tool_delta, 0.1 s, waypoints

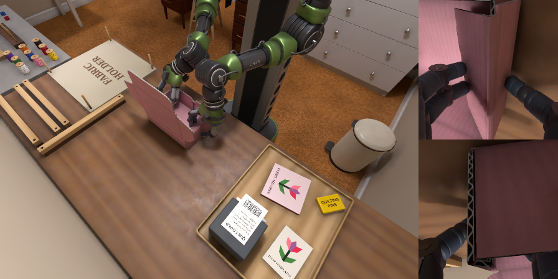R -176 662 592, -36 81 -46, 76 -3 -65, 10, tips 0 -15 146, 12 12 147, -12 12 147. L -30 642 456, -39 91 11, 65 36 -67, 38, tips 0 26 144, 12 -31 146, -12 -27 146. Base. Camera 690, 1 84 54, 100 -1 0

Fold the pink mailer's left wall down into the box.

R500500500500500500508t500497500i500506500m500505500 L504506508494486505494t500497500i500504500m500502500 B500499500
